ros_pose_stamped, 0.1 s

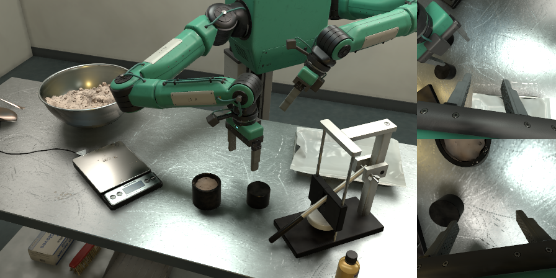R 507 -398 998, 0 1 -100, -100 -9 0, 97. L 472 -241 1106, -18 -50 -85, -65 71 -27, 50. Camera 1347 -920 1758, -73 36 -58, 45 89 -1
right_pose: {position: {x: 0.5066, y: -0.3983, z: 0.9975}, orientation: {x: -0.737, y: 0.676, z: 0.002, w: 0.004}}
right_gripper: {position: 0.0967}
left_pose: {position: {x: 0.4724, y: -0.2414, z: 1.1061}, orientation: {x: 0.318, y: -0.908, z: 0.212, w: 0.175}}
left_gripper: {position: 0.0505}

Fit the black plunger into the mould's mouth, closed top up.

right_pose: {position: {x: 0.5297, y: -0.3978, z: 0.9964}, orientation: {x: -0.737, y: 0.676, z: 0.002, w: 0.004}}
left_pose: {position: {x: 0.4722, y: -0.2413, z: 1.1062}, orientation: {x: 0.318, y: -0.908, z: 0.212, w: 0.175}}
